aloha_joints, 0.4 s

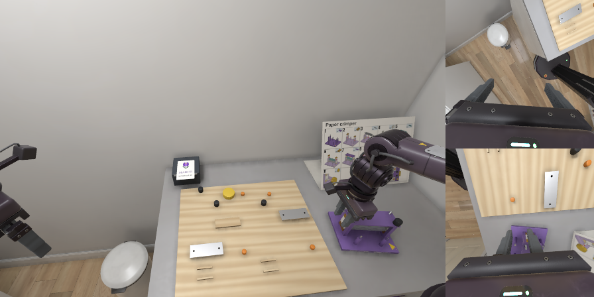R joints 57 91 -73 100 -74 -2 21, 361 -500 154, 0 0 -100, 98 -21 0, 31. L joints 144 46 -139 111 -73 31 98, 453 270 351, 0 0 -100, -71 -70 0, 110. Torso joints 879. Base. Camera 136 -30 740, 73 -25 -64, -32 -95 0
[2.522, 0.809, -2.430, 1.932, -1.274, 0.534, 1.704, 1.00, 0.997, 1.592, -1.271, 1.746, -1.298, -0.037, 0.366, 0.28, 0.879, 0.000, 0.000, 0.000]

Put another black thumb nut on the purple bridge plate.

[2.524, 0.810, -2.429, 1.936, -1.274, 0.533, 1.705, 1.00, 0.997, 1.595, -1.272, 1.748, -1.297, -0.036, 0.366, 0.28, 0.879, 0.004, 0.012, 0.231]
